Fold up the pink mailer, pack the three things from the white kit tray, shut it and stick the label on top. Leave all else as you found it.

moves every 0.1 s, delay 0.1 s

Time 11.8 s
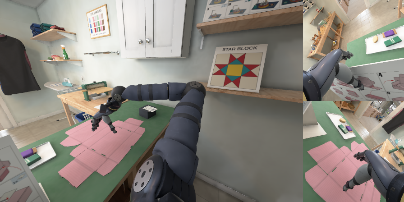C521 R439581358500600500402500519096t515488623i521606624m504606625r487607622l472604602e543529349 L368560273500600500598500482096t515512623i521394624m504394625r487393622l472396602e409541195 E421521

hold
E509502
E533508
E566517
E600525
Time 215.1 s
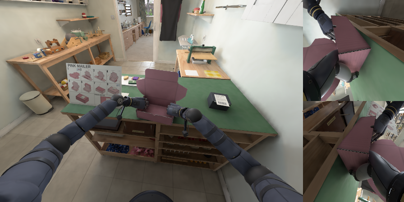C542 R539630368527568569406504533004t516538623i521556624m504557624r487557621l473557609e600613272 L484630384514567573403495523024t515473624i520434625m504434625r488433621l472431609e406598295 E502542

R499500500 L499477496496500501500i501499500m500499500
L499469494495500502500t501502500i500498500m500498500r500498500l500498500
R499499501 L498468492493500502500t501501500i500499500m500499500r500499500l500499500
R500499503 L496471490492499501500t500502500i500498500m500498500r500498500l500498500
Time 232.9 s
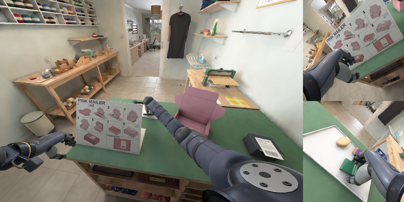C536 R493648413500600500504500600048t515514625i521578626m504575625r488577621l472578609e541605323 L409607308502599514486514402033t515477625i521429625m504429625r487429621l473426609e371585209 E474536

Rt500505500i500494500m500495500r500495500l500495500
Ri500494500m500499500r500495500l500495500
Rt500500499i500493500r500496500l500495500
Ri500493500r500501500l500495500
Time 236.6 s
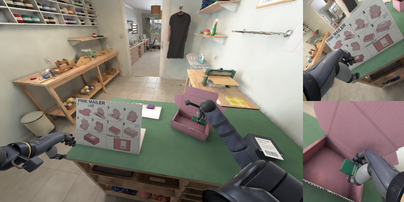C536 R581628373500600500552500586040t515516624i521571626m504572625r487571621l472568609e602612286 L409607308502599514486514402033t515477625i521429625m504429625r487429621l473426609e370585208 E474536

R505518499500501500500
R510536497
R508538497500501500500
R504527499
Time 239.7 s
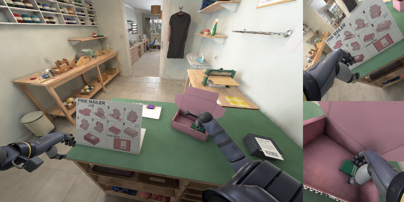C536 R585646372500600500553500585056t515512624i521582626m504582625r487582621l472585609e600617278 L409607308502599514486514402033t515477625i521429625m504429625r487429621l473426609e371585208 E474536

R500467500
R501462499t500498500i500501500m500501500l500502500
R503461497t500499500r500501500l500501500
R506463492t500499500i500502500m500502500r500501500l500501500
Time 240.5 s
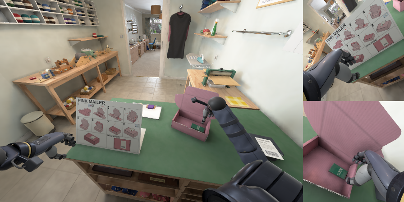C536 R588620368500600501553499585060t515510625i521584626m504585625r487584621l472587609e606610283 L409607308502599514486514402033t515477625i521429625m504429625r487429621l473426609e371585209 E474536

hold
hold
hold
E497500
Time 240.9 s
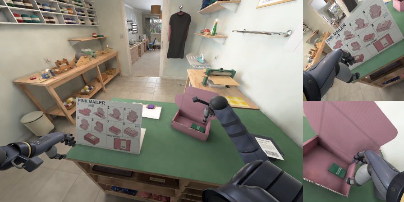C536 R588619368500600500553500585060t515509625i521584626m504585625r487584621l472587609e606610283 L409607308502599514486514402033t515477625i521429625m504429625r487429621l473426609e371585208 E474536

E481500
E454500
E429500
E419500
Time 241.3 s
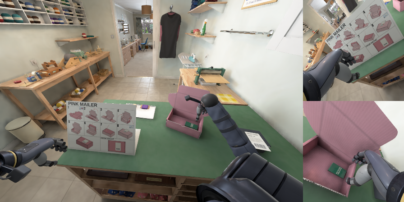C536 R573619376500600500543500590060t515509625i521584626m504585625r487584621l472587609e600610294 L401607298501599514496514401033t515477625i521429625m504429625r487429621l473426609e373585195 E468536

E432500
hold
hold
hold
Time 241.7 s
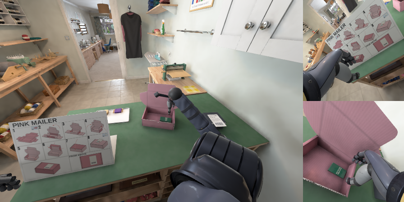C536 R531619390500600500518499598060t515509625i521584626m504585625r487584621l472587609e579610318 L386607269497599513523514404033t515477625i521429625m504429625r487429621l473426609e387585162 E453536

hold
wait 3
B500500503
B500500514
B500500531
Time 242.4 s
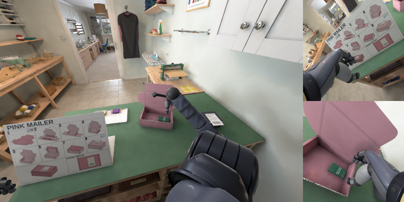C536 R530619391500600500517500599060t515509625i521584626m504585625r487584621l472587609e578610319 L386607268497599513524514404033t515477625i521429625m504429625r487429621l473426609e388585161 E452536

R498499500 L499500498 B500500547
B500500559
R498499499 B500500567
L500500499 B500500570
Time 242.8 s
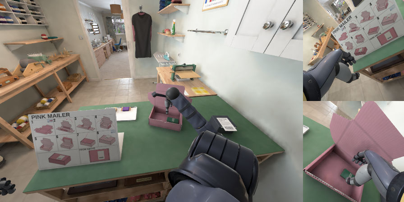C536 R529619391500600500517500599060t515509625i521584626m504585625r487585621l472587609e578610319 L386607267497599513524514404033t515477625i521429625m504429625r487429621l473426609e388585160 E452536

B500500568
B500500561
B500500551
B500500537
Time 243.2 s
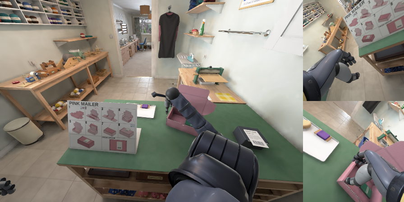C536 R529619391500600500517500599060t515509625i521584626m504585625r487585621l472587609e576610320 L386607267497599513524514404033t515477625i521429625m504429625r487429621l473426609e389585158 E452536

L501500501 B500500520
R502500501
R503500501 L501500502
R502501500
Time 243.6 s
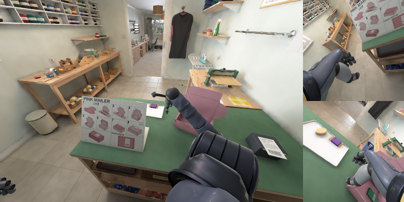C536 R529619391500600501517499599060t515509625i521584626m504585625r487585621l472587609e578610319 L386607267497599513524514404033t515477625i521429625m504429625r487429621l473426609e388585161 E452536

hold
hold
hold
L501499500
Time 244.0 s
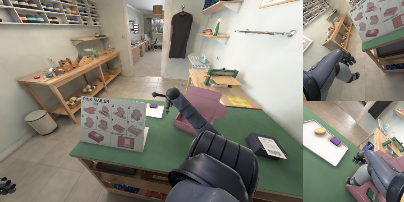C536 R530619391500600501517499599060t515509625i521584626m504585625r487585621l472587609e578610319 L386607268497599513524514404033t515477625i521429625m504429625r487429621l473426609e388585161 E452536

hold
hold
hold
R490506516t500498500i500502500m500502500r500502500l500502500
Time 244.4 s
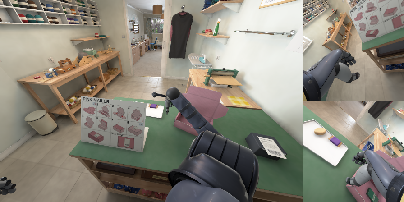C536 R530619391500600500517500599060t515509625i521584626m504585625r487585621l472587609e578610319 L386607268497599513524514404033t515477625i521429625m504429625r487429621l473426609e388585161 E452536

R480513533500501500500t500496500i500503500m500503500r500504500l501501500
R475515541l500501500
R474516541500501500500t500496500i500504500m500504500r500504500l500503499
R475515540
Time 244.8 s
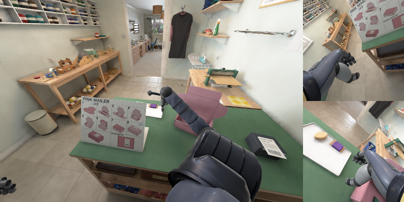C536 R521624403500600500518500598066t515506625i521587626m504587625r487588621l473588609e572608326 L386607268497599513524514404033t515477625i521429625m504429625r487429621l473426609e388585161 E452536

R475514539501501501500t500496500i500504500m500504500r500504500l500504499
R475515539501501501500
R474516540501501500500t500496500i500503500m500503500r500504500l500503499
R474516541501502500500r500502500
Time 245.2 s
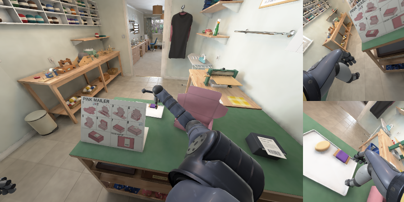C536 R510632423500600499520501598075t515502625i522592626m504592625r487593622l473592608e553605337 L386607268497599513524514404033t515477625i521429625m504429625r487429621l473426609e388585161 E452536

R476514537
R485508523m500501500
R494502508
hold
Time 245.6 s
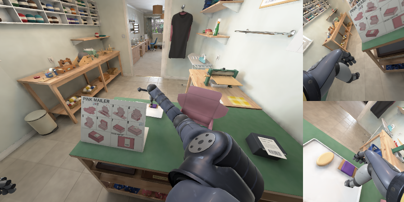C536 R503636433500600499521501598078t515500625i522593626m504593625r487594622l472595607e542602341 L386607268497599513524514404033t515477625i521429625m504429625r487429621l473426609e388585161 E452536

hold
R499515504
R497529508
R497528506
